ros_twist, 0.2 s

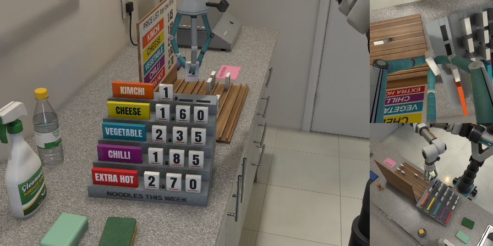R 507 -203 242, 0 -1 -100, 64 77 0, 16, tips 0 -16 200, 12 6 201, -13 7 199. Base. Camera 227 921 728, 22 -84 -49, -97 -26 0

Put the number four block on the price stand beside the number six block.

twist: {linear: {x: 0.011, y: 0.097, z: -0.036}, angular: {x: -0.02, y: 0.02, z: -0.56}}
gripper: {position: 0.002}
thumb: {thumb_x: 0.000, thumb_y: 0.000, thumb_z: 0.000}
index: {index_x: 0.000, index_y: 0.000, index_z: 0.000}
middle: {middle_x: 0.000, middle_y: 0.000, middle_z: 0.000}
cmd_vel: {linear: {x: 0.000, y: 0.000}, angular: {z: 0.00}}
